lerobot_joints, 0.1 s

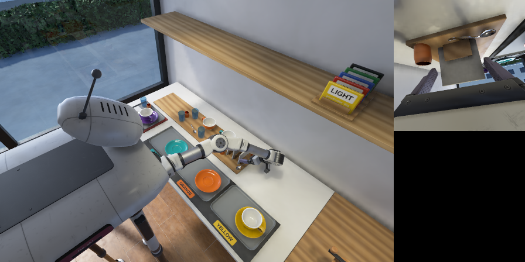R joints 6 97 130 49 90 105 -139, 849 -119 87, -1 77 -64, -100 -1 0, 110. Torso joints 633. Base. Camera 88 -490 1123, 46 52 -72, 76 -65 1
{"j1.pos": 6.4, "j2.pos": 97.1, "j3.pos": 129.6, "j4.pos": 49.3, "j5.pos": 89.6, "j6.pos": 104.7, "j7.pos": -139.0, "grip.pos": 100, "t1.pos": 633.0, "forward.pos": 0.0, "left.pos": 0.0, "turn_left.pos": 0.0}

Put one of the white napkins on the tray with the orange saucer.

{"j1.pos": 5.0, "j2.pos": 96.9, "j3.pos": 129.8, "j4.pos": 50.9, "j5.pos": 89.9, "j6.pos": 103.7, "j7.pos": -139.7, "grip.pos": 100, "t1.pos": 633.0, "forward.pos": 0.0, "left.pos": 0.2, "turn_left.pos": 0.0}
